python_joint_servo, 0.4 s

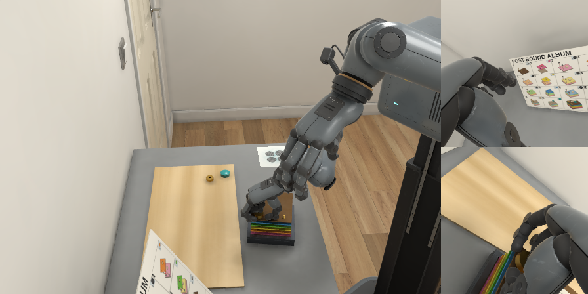R joints -8 23 -32 115 -21 -87 76, 447 -224 933, -1 0 -100, 75 -66 -1, 11, tips 18 28 107, 26 66 108, 6 44 72, -13 40 66. L joints 98 57 -64 86 -102 85 -129, 605 63 1367, 0 0 -100, -100 0 0, 96, tips 17 13 122, 29 -106 123, 6 -107 125, -18 -107 121. Torso joints 818. Base. Camera 1102 478 1858, -49 -66 -58, -79 61 -3
right.servo_j([-0.147, 0.396, -0.564, 2.015, -0.361, -1.514, 1.322])
right.gripper.move(0.011)
right.move_thumb(0.018, 0.028, 0.107)
right.move_index(0.026, 0.066, 0.108)
right.move_middle(0.006, 0.044, 0.072)
right.move_ring(-0.013, 0.040, 0.066)
left.servo_j([1.718, 0.994, -1.123, 1.499, -1.788, 1.478, -2.257])
left.gripper.move(0.096)
left.move_thumb(0.017, 0.013, 0.122)
left.move_index(0.029, -0.106, 0.123)
left.move_middle(0.006, -0.107, 0.125)
left.move_ring(-0.018, -0.107, 0.121)
torso.move(0.818)
base.move(0.000, 0.000, 0.000)

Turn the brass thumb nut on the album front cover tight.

right.servo_j([-0.175, 0.836, -0.540, 2.146, 0.185, -0.976, 0.720])
right.gripper.move(0.023)
right.move_thumb(0.016, 0.018, 0.108)
right.move_index(0.026, 0.070, 0.109)
right.move_middle(0.006, 0.044, 0.075)
right.move_ring(-0.013, 0.040, 0.067)
left.servo_j([1.717, 0.996, -1.122, 1.499, -1.787, 1.478, -2.259])
base.move(0.000, 0.000, -0.001)
